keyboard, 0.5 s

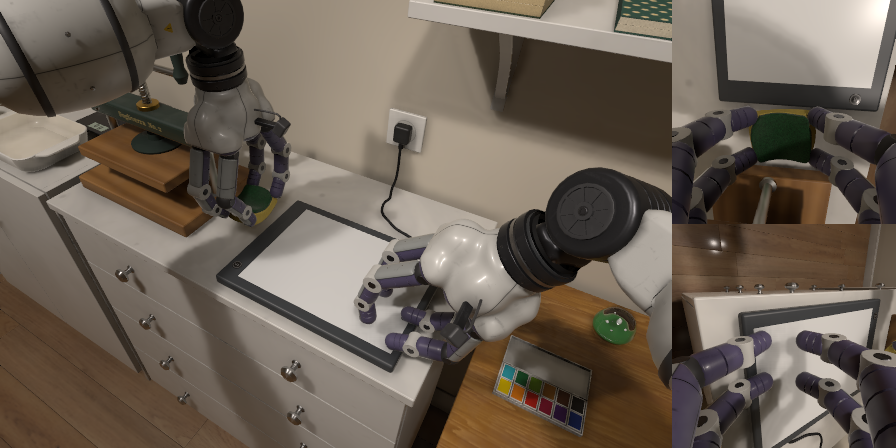R 94 529 397, -49 82 29, -71 -57 42, 29, tips 30 -27 234, 29 27 234, -29 27 234, -29 -28 235. L -159 496 641, 5 100 6, -48 8 -87, 61, tips 30 41 235, 29 -46 235, -29 -47 235, -29 45 235. Camera 585, 1 66 75, 100 -1 0

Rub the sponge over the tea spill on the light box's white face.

R> z8 ring 0 1 -1 L> a14 f42 w19 x15
